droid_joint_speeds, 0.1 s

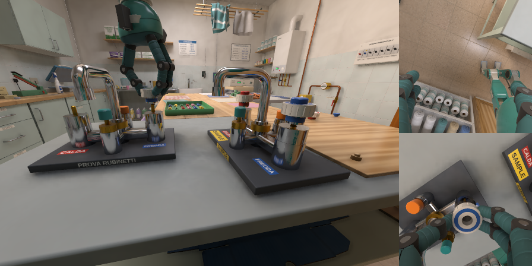R joints 125 53 -95 88 -68 85 16, 521 -113 997, -3 -4 -100, -75 -66 5, 30, tips 0 -23 144, 12 24 146, -12 23 146. L joints 99 118 -49 124 -56 105 -51, 301 380 1116, 0 0 -100, 0 -100 0, 126, tips 0 75 145, 12 -74 147, -12 -74 147. Torso joints 435. Base. Head -30 20. Camera 184 -47 1012, 81 -47 -34, -50 -87 0

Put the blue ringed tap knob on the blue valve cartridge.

[-0.03, -0.01, -0.03, 0.06, -0.09, -0.07, 0.06, 0.88, 0.000, 0.000, 0.000, 0.000, 0.000, 0.000, 0.000, 0.000, 0.000, 0.00, -0.01, 0.00, 0.00, 0.00, 0.00, 0.01, 0.00, 0.000, 0.000, 0.000, 0.000, 0.000, 0.000, 0.000, 0.000, 0.000, 0.000, 0.000, 0.000, 0.00, 0.00, 0.00]
